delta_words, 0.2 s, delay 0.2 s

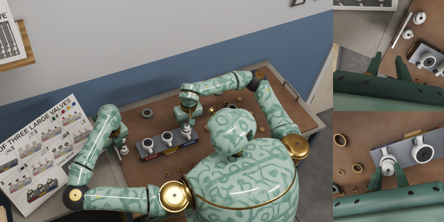R 94 1235 927, -1 100 0, -95 -1 -33, 29. L -196 1202 781, 0 100 0, 80 0 59, 35. Base. Camera 1348, 0 78 63, 100 -1 0

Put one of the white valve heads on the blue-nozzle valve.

R left 1 down 8 tipaway 0 close 29 L right 0 B500500500
